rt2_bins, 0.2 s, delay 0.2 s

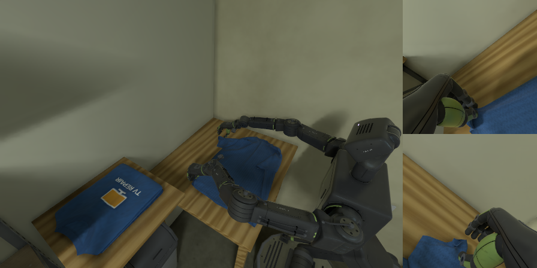R 767 -314 860, 25 0 -97, 97 1 25, 32, tips 16 23 124, 21 70 125, 4 71 126, -13 71 121, -27 73 109. L 699 131 872, 20 0 -98, -98 -1 -20, 0, tips 15 -39 125, 21 -52 126, 2 -49 126, -13 -47 121, -28 -49 109. Base. Camera 230 714 1745, 46 -65 -60, -83 -56 -2

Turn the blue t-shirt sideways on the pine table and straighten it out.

0 128 128 119 128 128 128 169 128 128 128 128 128 128 128 128 128 128 128 128 128 128 128 128 128 128 128 128 128 255 128 128 128 128 128 128 128 128 128 128 128 128 128 128 128 128 128 128
